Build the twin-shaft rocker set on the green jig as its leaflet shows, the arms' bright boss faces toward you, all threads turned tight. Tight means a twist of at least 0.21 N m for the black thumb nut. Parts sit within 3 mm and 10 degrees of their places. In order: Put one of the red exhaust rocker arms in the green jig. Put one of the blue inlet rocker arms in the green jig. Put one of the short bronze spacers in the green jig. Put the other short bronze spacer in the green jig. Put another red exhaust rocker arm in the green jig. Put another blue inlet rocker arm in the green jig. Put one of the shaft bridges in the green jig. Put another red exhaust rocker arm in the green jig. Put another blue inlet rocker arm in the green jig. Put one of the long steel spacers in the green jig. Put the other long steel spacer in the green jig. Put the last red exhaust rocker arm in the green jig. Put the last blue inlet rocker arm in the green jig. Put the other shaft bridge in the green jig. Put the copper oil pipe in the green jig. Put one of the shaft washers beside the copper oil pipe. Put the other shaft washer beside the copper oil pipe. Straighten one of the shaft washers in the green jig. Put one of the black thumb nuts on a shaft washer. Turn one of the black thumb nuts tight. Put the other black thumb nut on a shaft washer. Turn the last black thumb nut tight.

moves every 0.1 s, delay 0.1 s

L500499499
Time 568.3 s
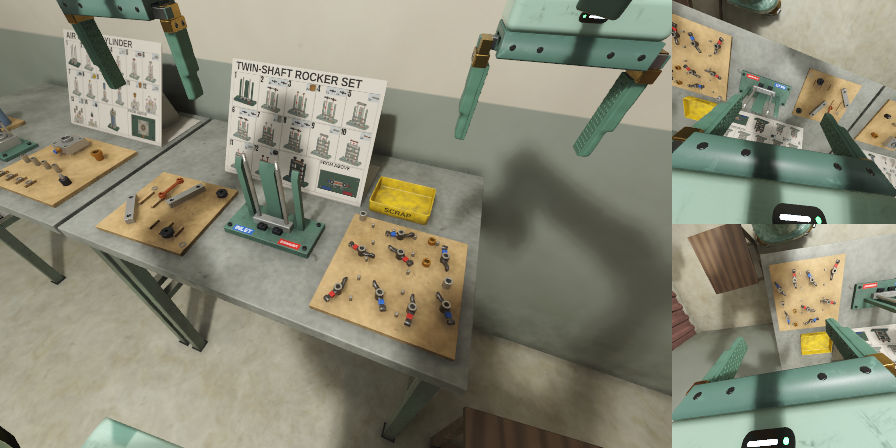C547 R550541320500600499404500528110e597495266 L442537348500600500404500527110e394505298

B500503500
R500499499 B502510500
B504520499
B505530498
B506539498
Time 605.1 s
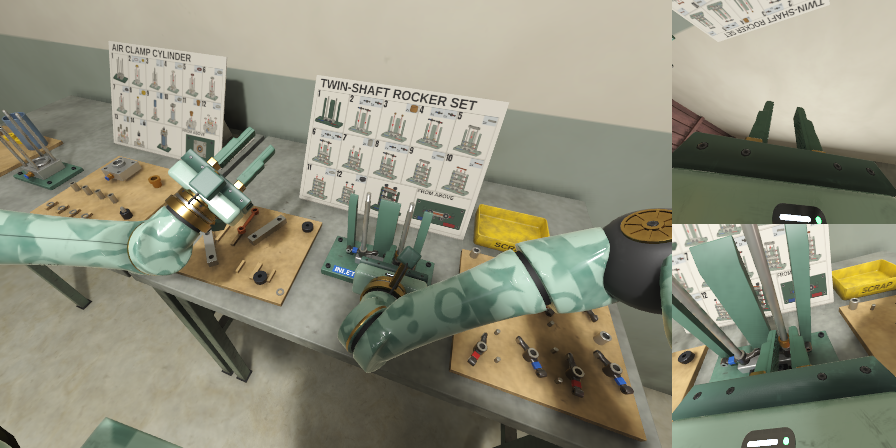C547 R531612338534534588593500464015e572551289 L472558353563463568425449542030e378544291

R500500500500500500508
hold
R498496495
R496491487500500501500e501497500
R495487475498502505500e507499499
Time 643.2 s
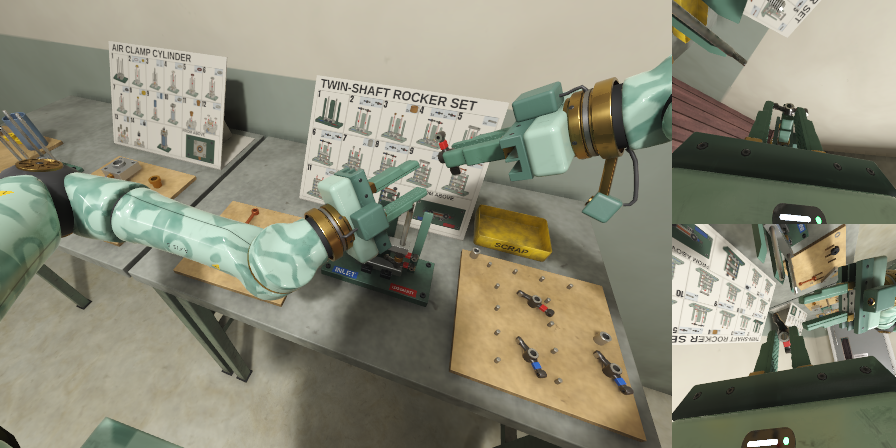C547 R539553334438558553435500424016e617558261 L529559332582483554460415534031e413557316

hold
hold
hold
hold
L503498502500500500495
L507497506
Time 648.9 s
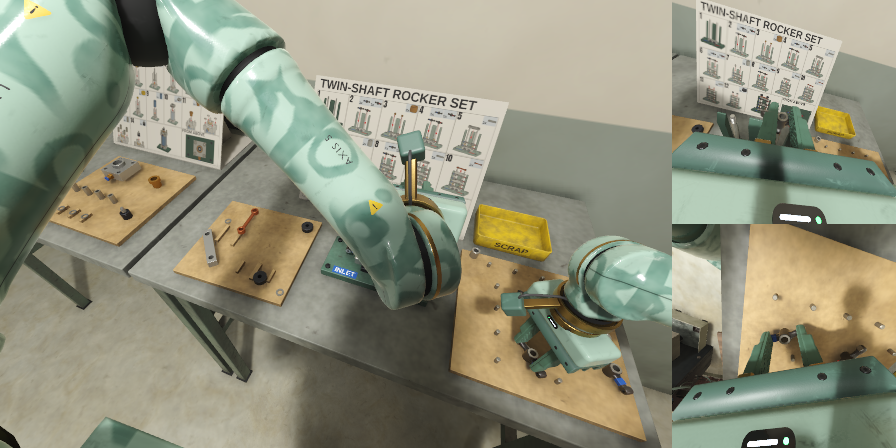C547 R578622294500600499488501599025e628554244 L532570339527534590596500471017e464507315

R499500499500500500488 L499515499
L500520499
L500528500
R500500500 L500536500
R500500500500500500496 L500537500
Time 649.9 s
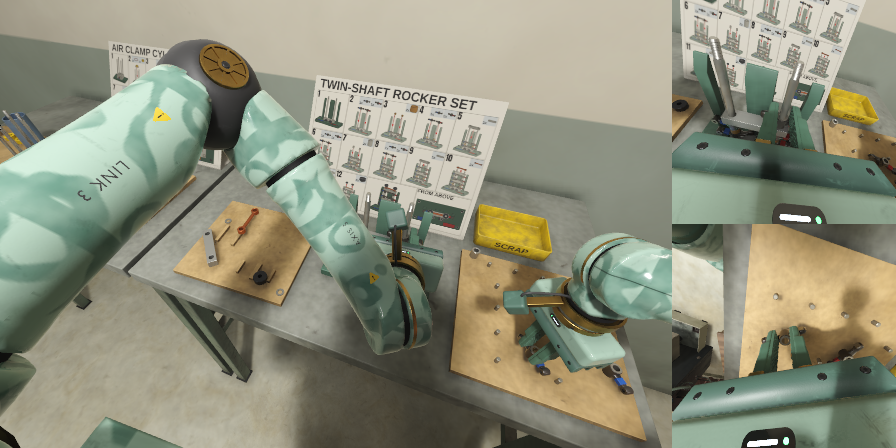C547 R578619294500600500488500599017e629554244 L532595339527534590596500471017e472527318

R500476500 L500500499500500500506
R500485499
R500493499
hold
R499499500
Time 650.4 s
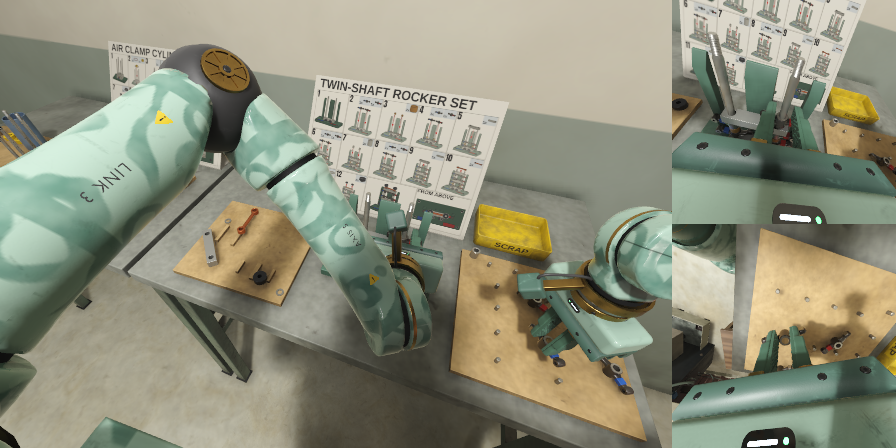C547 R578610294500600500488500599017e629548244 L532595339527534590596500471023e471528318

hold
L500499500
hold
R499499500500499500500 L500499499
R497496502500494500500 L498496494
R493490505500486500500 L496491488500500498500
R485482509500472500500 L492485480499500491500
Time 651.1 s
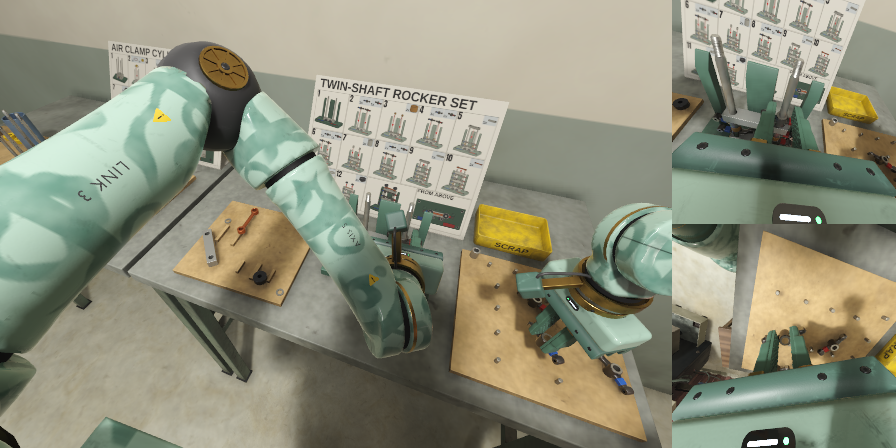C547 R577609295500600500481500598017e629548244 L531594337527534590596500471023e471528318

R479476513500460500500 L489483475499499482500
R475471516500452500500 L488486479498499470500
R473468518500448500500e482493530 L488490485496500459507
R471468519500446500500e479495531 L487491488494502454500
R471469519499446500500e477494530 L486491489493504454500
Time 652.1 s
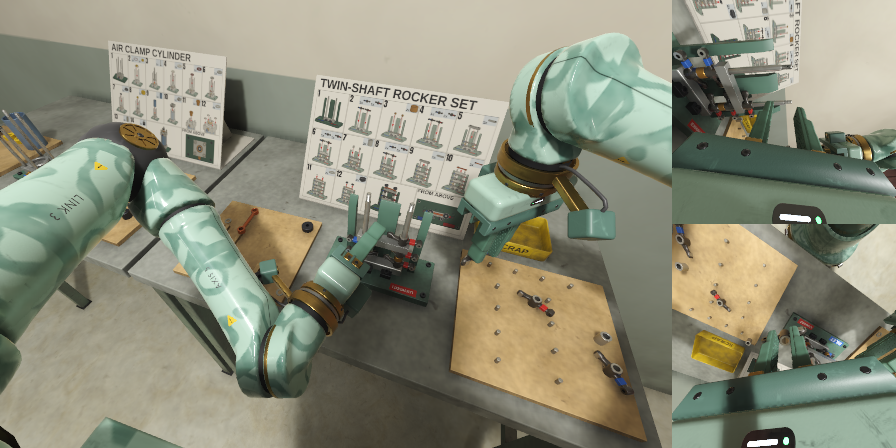C547 R550579314500600499411500454017e608542273 L514580326558494581513402483030e438549323

R472481521500446500500e469488521 L460478520486511461500e423500478
R471483522501446500500e468486519 L457477525486511464500e420497468
R471485523501446500500e467487517 L456476528486512467500e424497458
R471488524501446500500e465490515 L455476531486512470500e436492456
R471492525500446501500e462495514 L455477532486512473500e450486460
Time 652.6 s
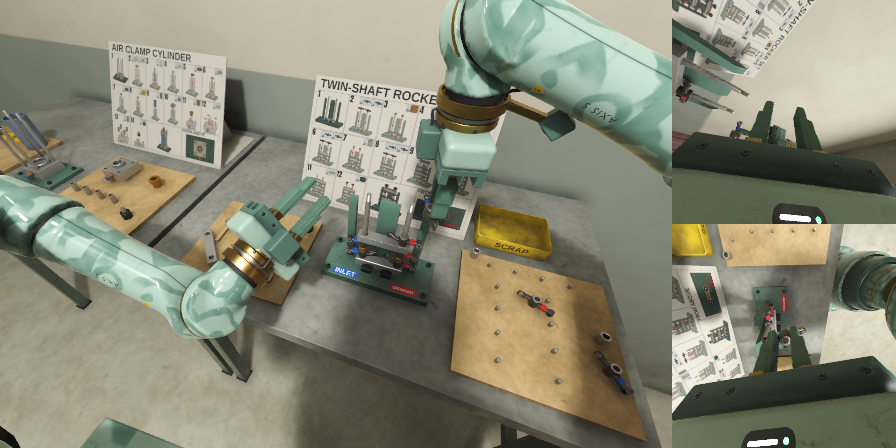C547 R534569327500600499494499400017e591536284 L492568339562473574447416514030e398549309

R471495526500446501500e460498512 L458479530487512475500e464486466
R471498527501447500500e457502510 L464481527489510479500
R473500526501450500500e457502507 L474486519492507485500
R476502524501455501500e460500505 L483491511495505490500
R483501518501467501500e469499502 L492495505497502495500
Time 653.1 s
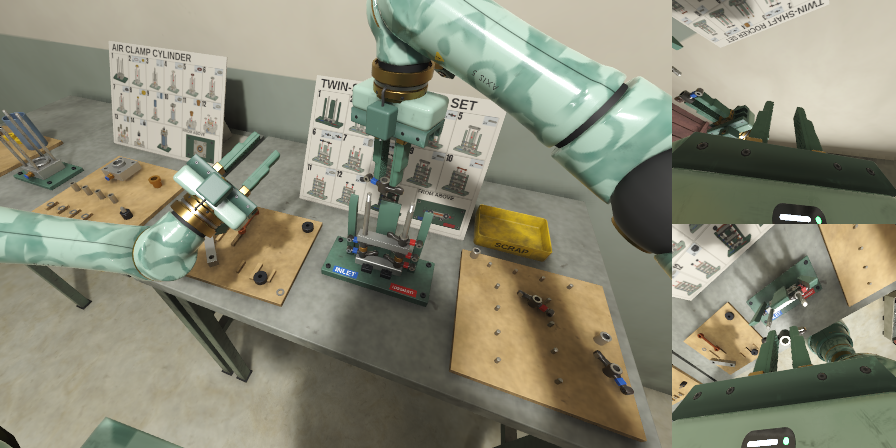C547 R520568339501600498575498434017e567534291 L474559352563464569426445538030e380543293

R490501511502480500500
R496500505502491500500 L501499499500500500500
R499500501501497500500
hold
hold
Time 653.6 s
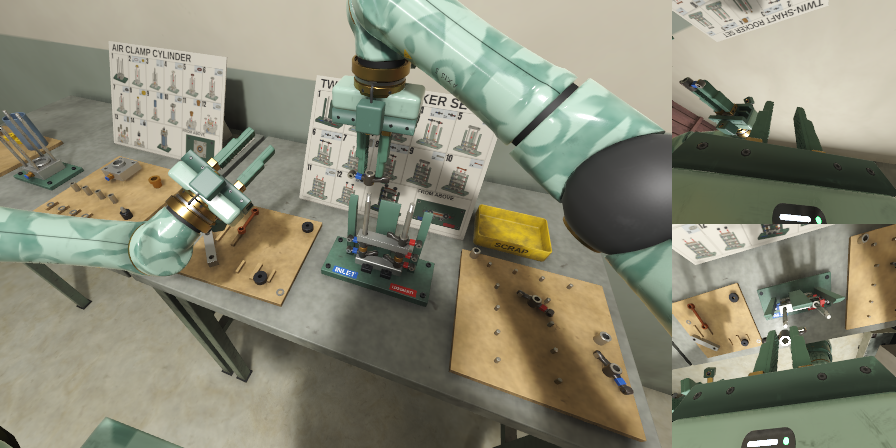C547 R514569345500600500593500464017e557534291 L472558353562463569424450542030e379543292

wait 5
R501499500
hold
hold
R500499499
hold
R500500499
R501506500500501500500
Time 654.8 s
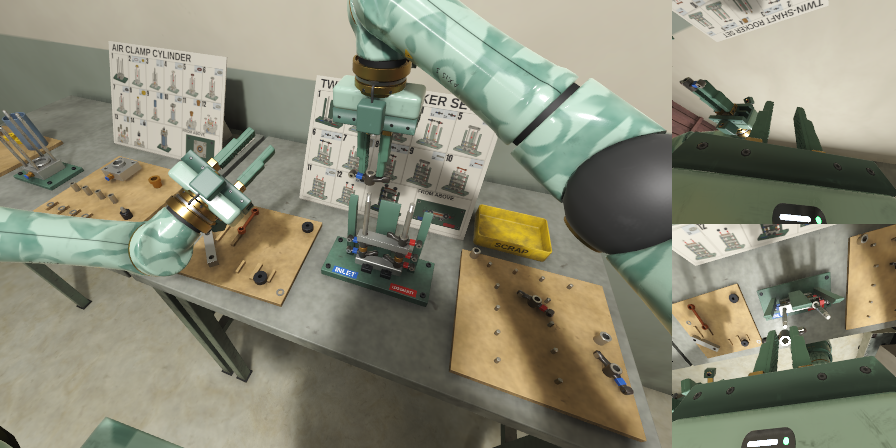C547 R515569345500600500593500464017e557534291 L472558353562463569424450541030e379543292

R501512500500502500500
R501513500500502500500
R500513499
R499513499
R500515499
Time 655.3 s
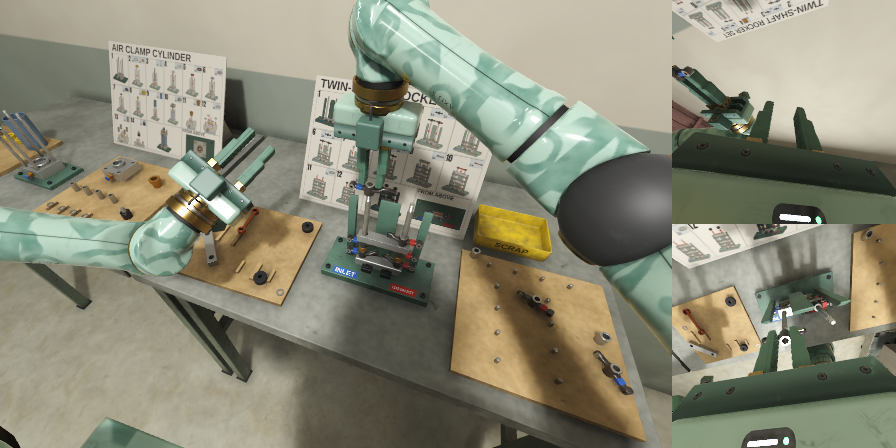C547 R515575345500600500592500462017e558538291 L472558353562463569424450542030e379543292

R500517499
R500517500502500500500
R499513500508500497500
R500509500516500493500
R500506500524500490500
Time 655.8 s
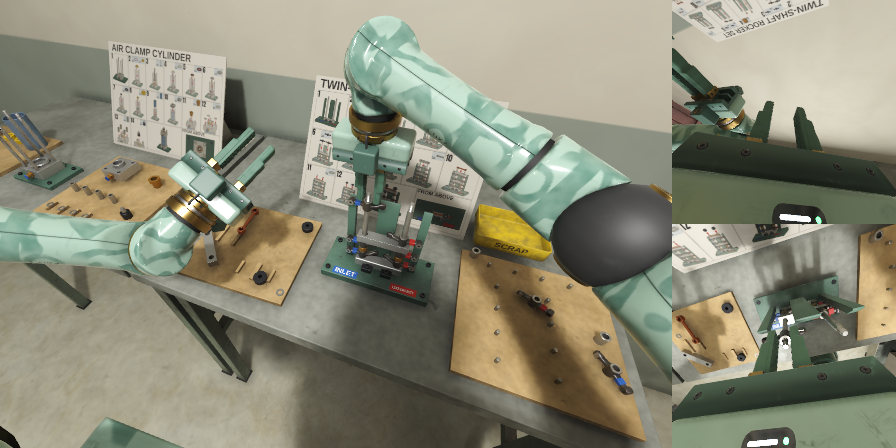C547 R515583345504600508592500461017e560545291 L472558353562463569424450542030e379543292

R500505500528500488505
R500505500530499488500
R500505500530499487500
R500505500531500487500 L500500500
R500505500531500487500e498516497
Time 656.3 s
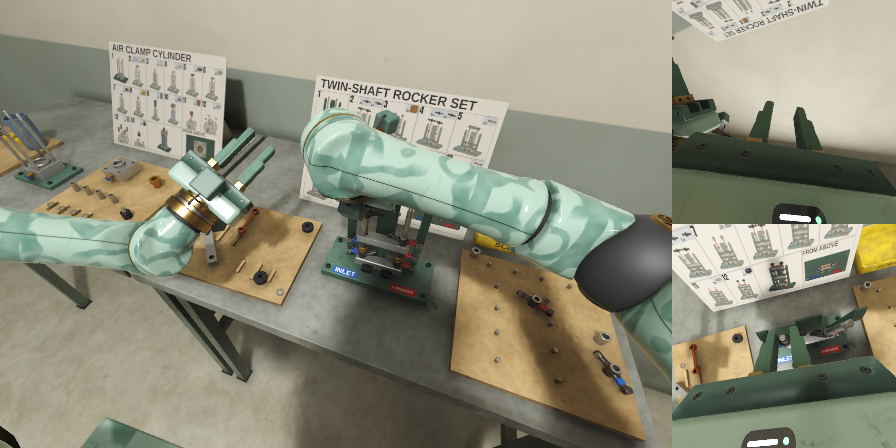C547 R515586345524578558592500462017e568553289 L472558353562462568424450541030e379543292

R500506501530500487500
R500507501528500488500
R500514501521500492500
R500521501512500495500
R500519501
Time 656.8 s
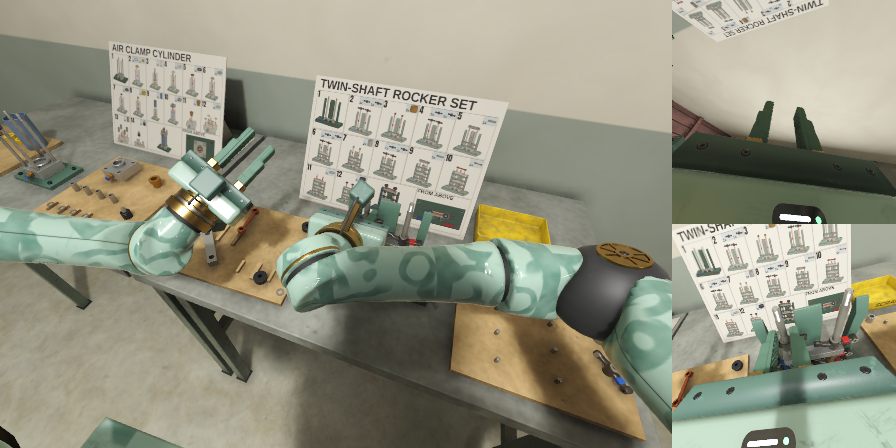C547 R514592345536537586592500461017e566561287 L472558353562463569424450541030e379543292

R500514501501500499500
hold
R500502501500500500510
R500500501500500500506
R499499501
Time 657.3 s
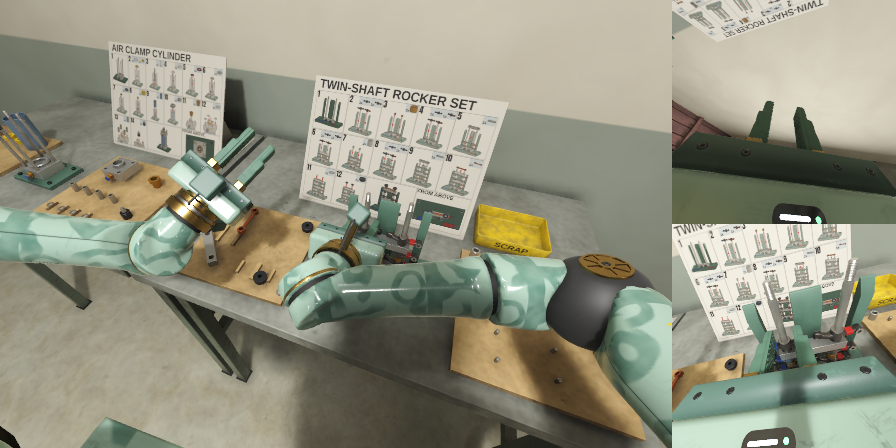C547 R514597344537534587592500461026e564564287 L472558353562462568424450541030e379543292

R496496496499498500500
R495492488499496501500
R493487475496494502500
R496486465492494503500e514509495
R506492457483497507500e517522488
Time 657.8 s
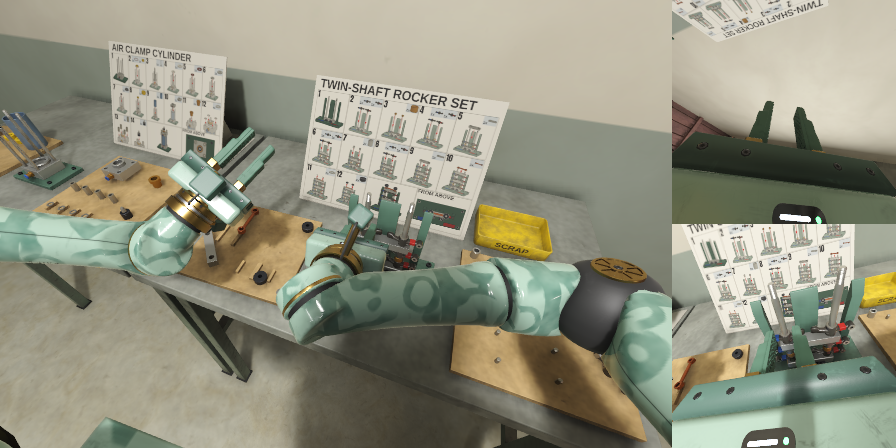C547 R512593337530538587595500467023e567565286 L472558353562462568424450541030e379543292

R518498454476500510500e520533481
R530503465477502510500e531513486
R540507480480503508511e544484494
R547510493484503506500e552477492
R551511501486503506500e551490481
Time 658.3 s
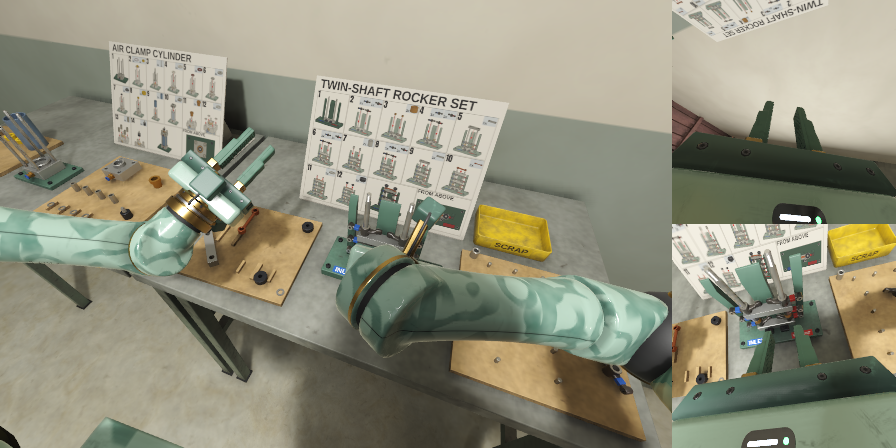C547 R527593319521571567594504467034e583571280 L472558353562462568424450541030e379543292

R555512508487503506500
R557513513488503506500
R555515518487503506500
R552517523484502506500e520505480
R546520528481502507500e506503493
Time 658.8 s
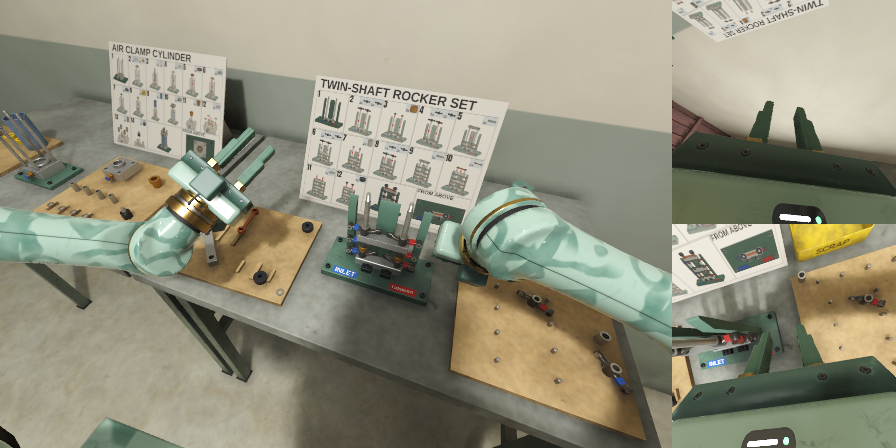C547 R553600325515586549592506462034e606570266 L472558353562463568424450541030e379543292

R540522532478502507500e494497508
R530520533477501507500e481491521
R521518532478500507500
R512513525483500506500
R506508517489500504500
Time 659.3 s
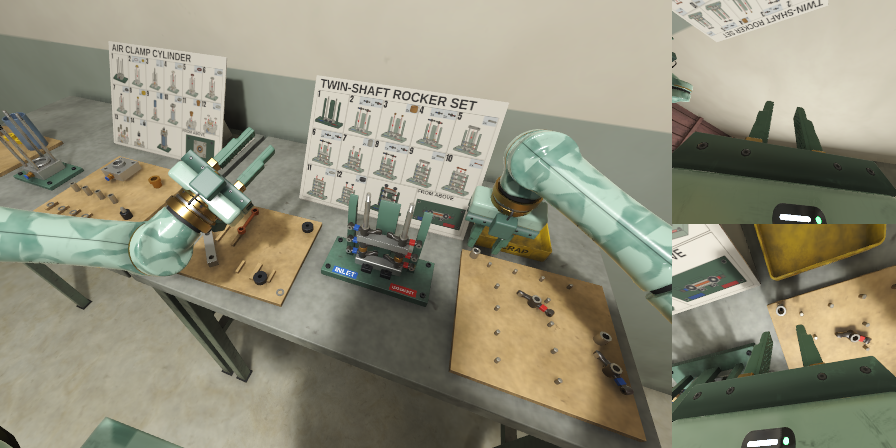C547 R573612342504599510591501458034e601567271 L472558353562463569424450541030e379543292

R503503508495500501500
hold
hold
hold
hold
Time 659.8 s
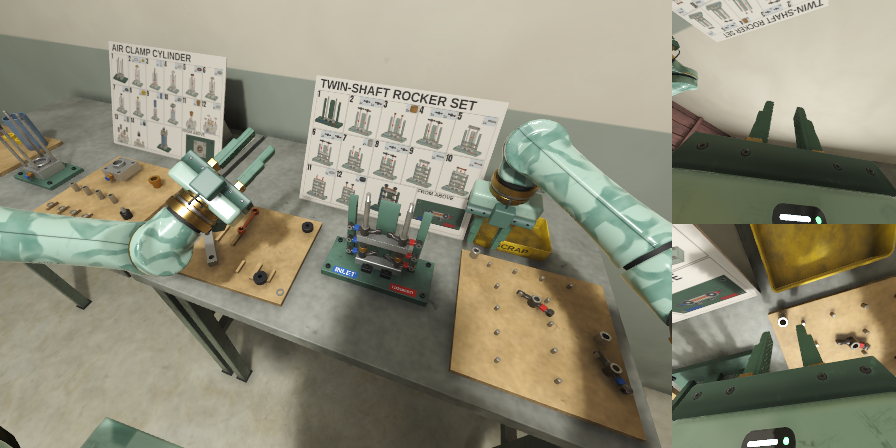C547 R575614347500600500591500458034e594565277 L472558353562463569424450541030e379543292

hold
R500504500500500500491
R500509500
R499515500
R500519500
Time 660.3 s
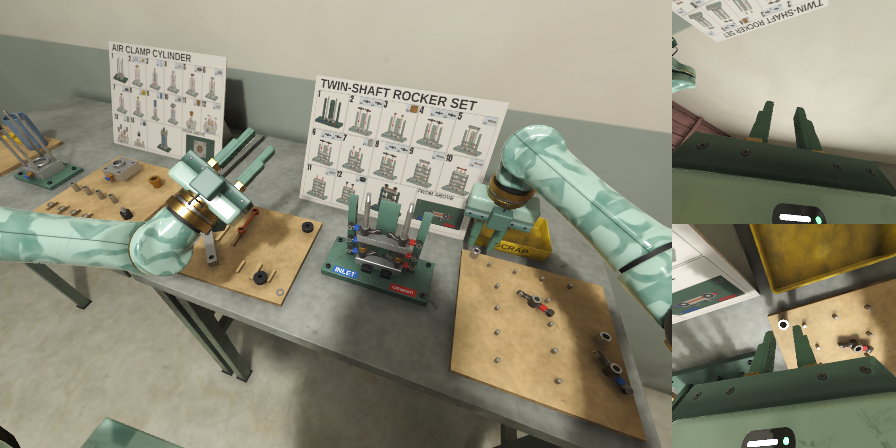C547 R575616347500600500591500458025e593565277 L472558353562463569424450541030e379543292

R500517500
R500512499
R500506499
hold
hold
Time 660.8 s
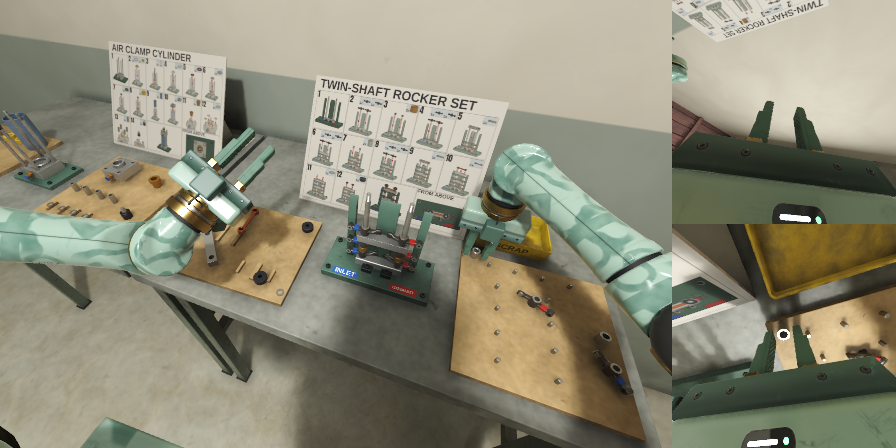C547 R575624347500600500591500458025e592569277 L472558353562463569424450541030e379543292

R500499500500500500488
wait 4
R500500499500500500496
hold
hold
R500492500
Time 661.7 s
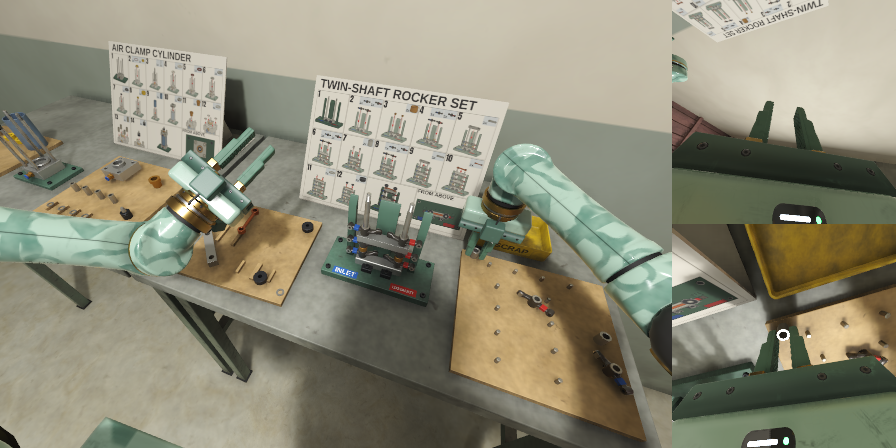C547 R575624347500600500591500458016e592569277 L472558353562463569424450541030e379543292

R499482500
R497468498
R493456496
R483449492500499500500
R475447489500498500500
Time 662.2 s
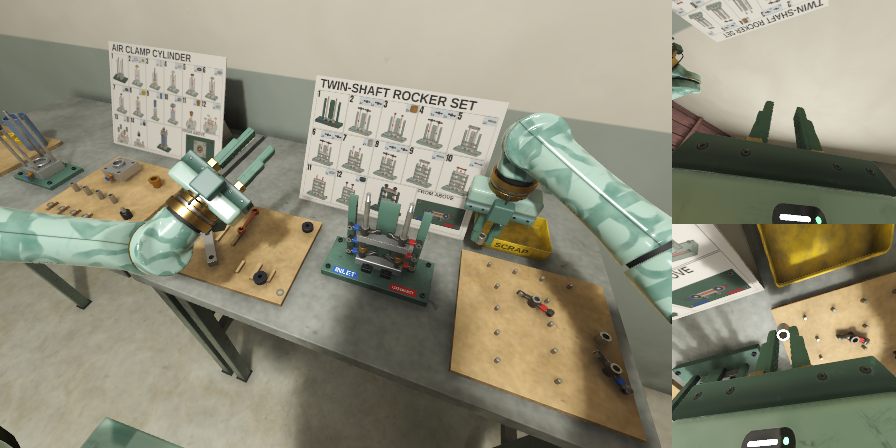C547 R572608346500600501591500458016e594564277 L472558353562462568424450541030e379543292

R470447487499497500500
R468447487
R467448487499498500500
R466451487499498500500
R464457488499498500500
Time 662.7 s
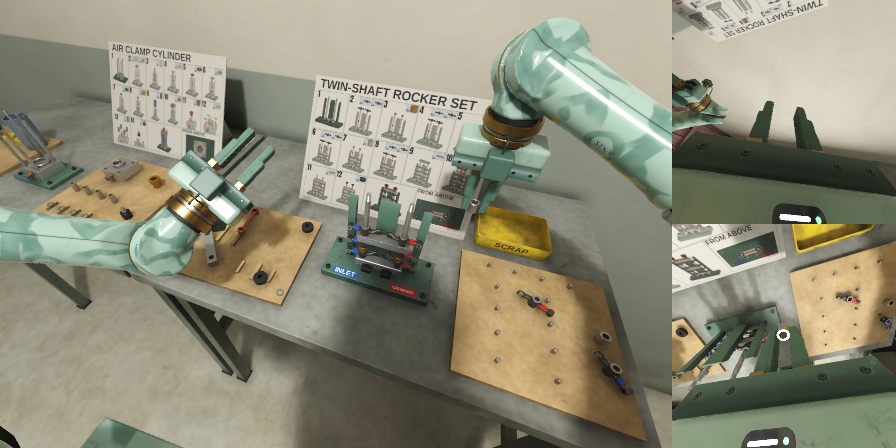C547 R556580339500600501592500462016e595547281 L472558353562462568424450541030e379543292

R462465490
R458479494
R456491497500499501500
R466500499
R479503500
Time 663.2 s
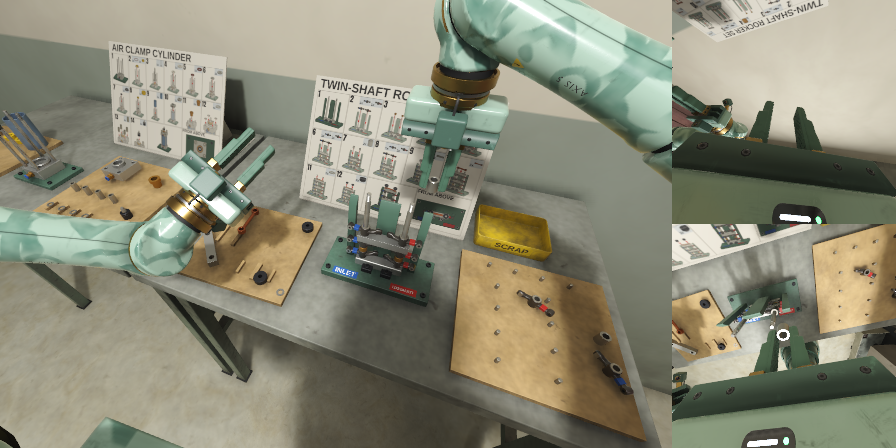C547 R534568336500600500593500464016e585533286 L472558353562462569424450541030e379543292

R491503499
R497501499
hold
R500499500
hold
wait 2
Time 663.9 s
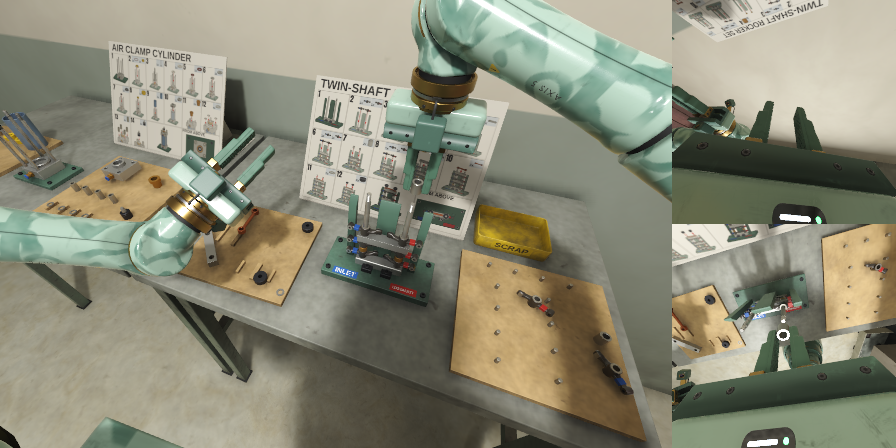C547 R530569336499600500593500464016e581533288 L472558353562463569424450541030e379543292

R501506500
R501512501
R500513501
R500512500
R500513499
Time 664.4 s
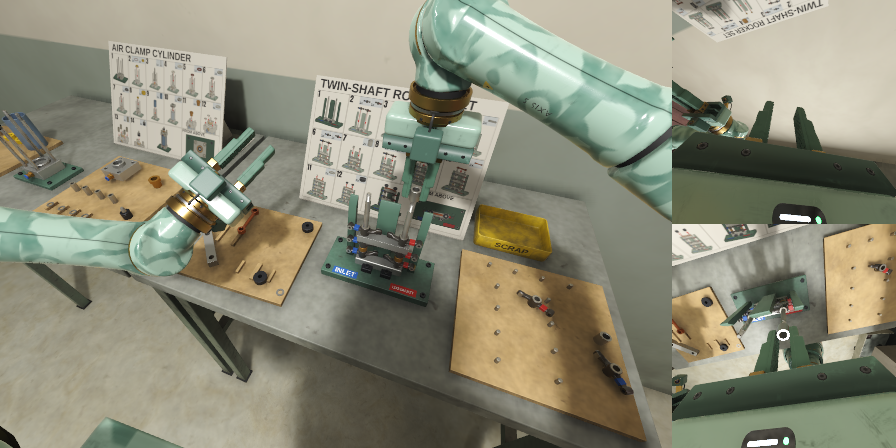C547 R531573336500600500593500464016e581537288 L472558353562463569424450542030e379543292

R500516499
R500521500
R500527500e500524498
R500530500e498528498
R500531500e499526497
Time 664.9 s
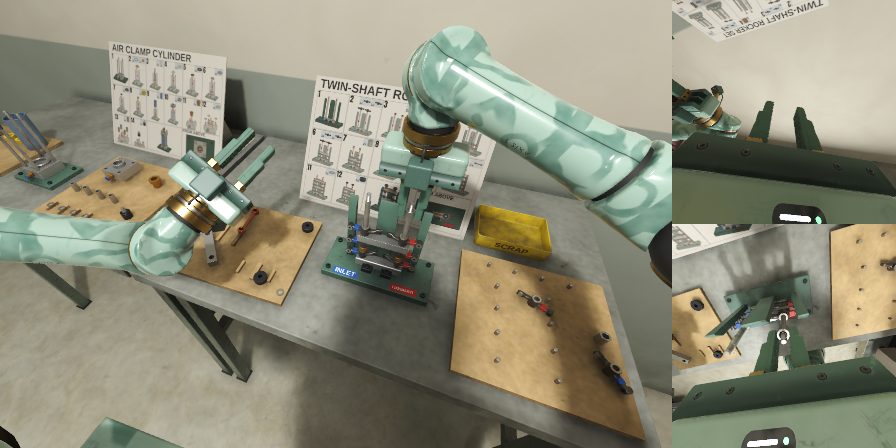C547 R531586336500600500593500464016e581545288 L472558353562463569424450541030e379543292

R500524500
R500514500
R500505500
R500501500500500500510
R500500500500500500507
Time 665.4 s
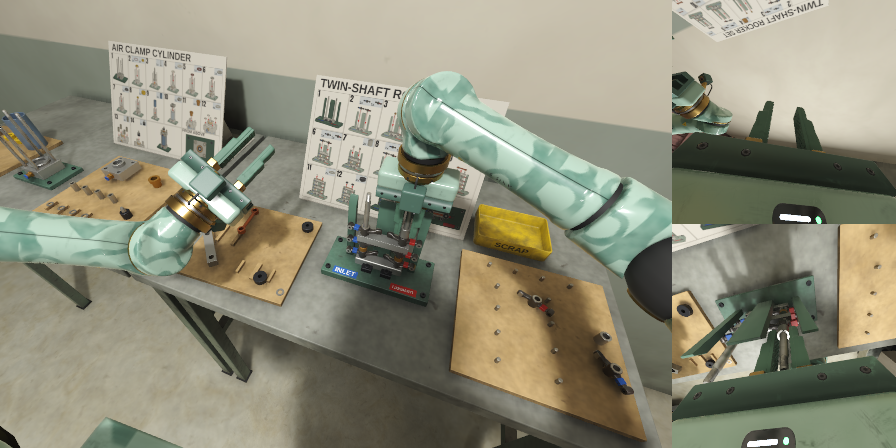C547 R531595336500600500593500464021e581553286 L472558353562462569424450541030e379543292

R500498499
R500492499
R500484500
R500470500
R500457499
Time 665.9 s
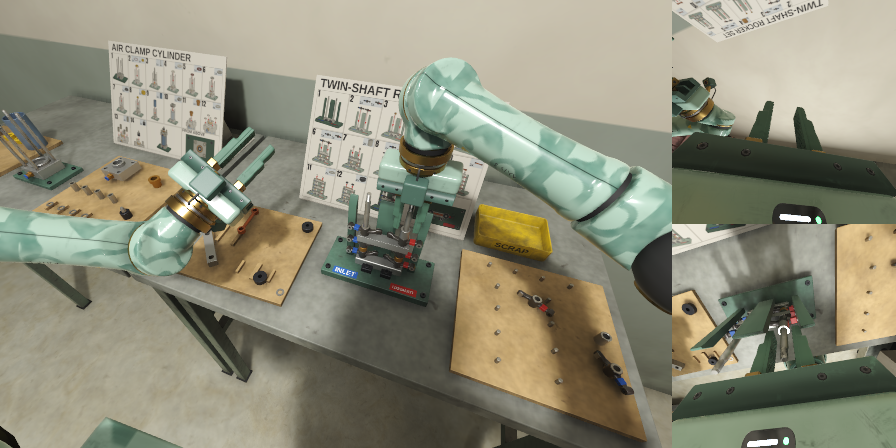C547 R531591336500600500593500464023e581551287 L472558353562463569424450541030e379543292

R502452498
R506456496
R517471492500501500500
R530487487500502500500
R543504482499503500500
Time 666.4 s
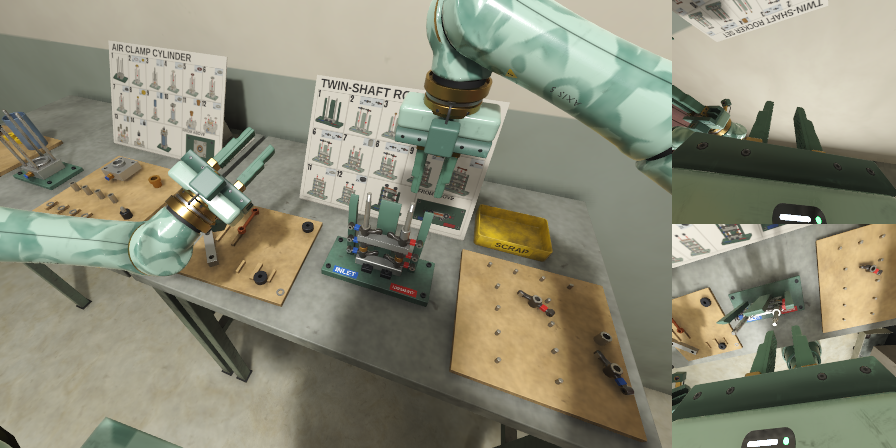C547 R534570335500600501593501463023e585534287 L472558353562462568424450541030e379543292

R549517479499502500511e544518478
R550526478
R550529478499501500500
R549530478
R549531479
